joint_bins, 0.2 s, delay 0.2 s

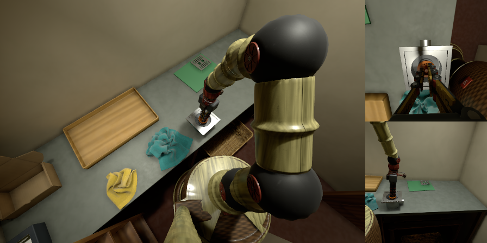R joints -1 0 45 109 5 30 -131, 427 21 114, -6 4 -100, -80 -60 2, 9. Torso joints 278. Base. Head -6 65. Camera 36 186 927, 42 -5 -91, -11 -99 0

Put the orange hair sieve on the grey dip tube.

128 129 129 128 128 126 128 13 128 128 128 128 128 128
